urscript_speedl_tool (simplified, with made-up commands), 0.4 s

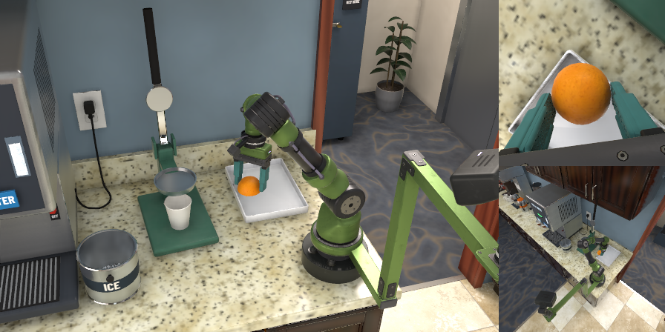R 4 937 1272, -6 99 -12, -90 0 43, 66. Camera 1040, 0 57 82, 100 0 0

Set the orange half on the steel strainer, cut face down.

speedl(in_tool([0.134, 0.102, -0.150, 0.00, 0.01, 0.06]), a=5)
rq_move(86)
